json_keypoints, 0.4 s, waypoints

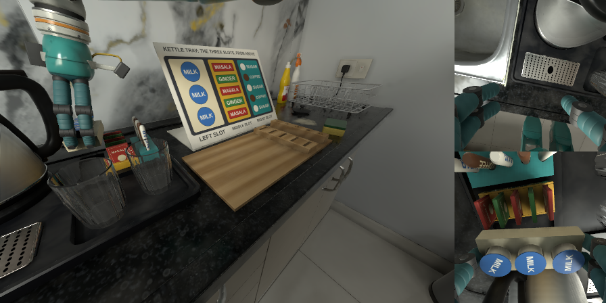R 576 -8 105, 1 20 -98, -100 8 1, 104, tips 0 -60 147, 12 61 147, -12 61 148. L 410 208 219, 1 0 -100, 19 -98 1, 70, tips 0 44 146, 12 -42 147, -12 -42 147. Base. Head -38 30. Camera 179 -55 214, 68 -53 -50, -62 -79 0
{"right": {"points": [574.6, -32.0, 222.4, 637.7, -12.9, 104.5, 514.1, -2.4, 105.2], "thumb": [0.0, -60.2, 146.5], "index": [11.5, 61.0, 147.5], "middle": [-11.5, 60.8, 147.5]}, "left": {"points": [408.6, 208.3, 338.9, 418.6, 163.7, 219.2, 401.8, 251.8, 218.6], "thumb": [0.0, 44.3, 145.7], "index": [11.5, -42.5, 147.0], "middle": [-11.5, -42.5, 146.8]}, "base": [0.0, 0.0, 0.000], "head": [-0.663, 0.524]}

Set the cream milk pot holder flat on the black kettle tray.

{"right": {"points": [587.9, -15.2, 183.8, 642.0, 9.4, 66.2, 533.0, 9.0, 66.4], "thumb": [0.0, -36.0, 147.5], "index": [11.5, 40.2, 148.9], "middle": [-11.5, 41.0, 149.0]}, "left": {"points": [408.5, 208.1, 338.9, 418.6, 163.2, 219.3, 401.7, 251.8, 218.5], "thumb": [0.0, 44.6, 145.8], "index": [11.5, -42.8, 147.0], "middle": [-11.5, -42.8, 146.8]}, "base": [0.0, 0.1, 0.000], "head": [-0.662, 0.523]}
